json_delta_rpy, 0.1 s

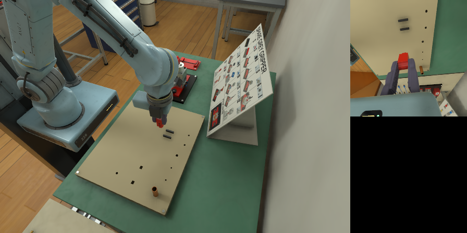R 530 14 148, 1 -1 -100, 100 8 1, 20. Base. Camera 712 -303 602, -26 58 -77, 92 38 -2

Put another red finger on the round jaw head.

{"arm": {"position": {"x": -3.9, "y": 20.8, "z": 5.0}, "rotation": {"roll": 0.0, "pitch": 0.0, "yaw": 5.1}, "grip": 0.00}}
